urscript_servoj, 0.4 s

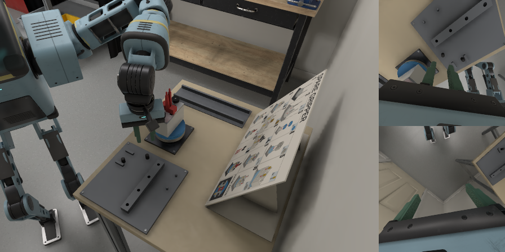R joints 159 18 -85 86 -54 107 -105, 429 -55 1186, 0 0 -100, 0 100 0, 110. L joints 12 116 19 119 -68 78 20, 411 394 959, -1 0 -100, -27 -96 0, 28. Torso joints 354. Base. Camera 904 254 1554, -59 34 -74, 47 88 3
servoj([2.7675, 0.3140, -1.4905, 1.4949, -0.9427, 1.8701, -1.8356]) # right
rq_move(0) # right
servoj([0.2140, 2.0275, 0.3384, 2.0793, -1.1919, 1.3575, 0.3413]) # left
rq_move(190) # left
set_torso([0.354])
set_base([0.000, 0.000, 0.0000])

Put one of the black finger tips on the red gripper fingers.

servoj([2.7657, 0.3155, -1.4910, 1.4973, -0.9429, 1.8682, -1.8352]) # right
servoj([0.0719, 2.0091, 0.3194, 2.1162, -1.3116, 1.2184, 0.3667]) # left
set_base([0.000, 0.000, 0.0001])
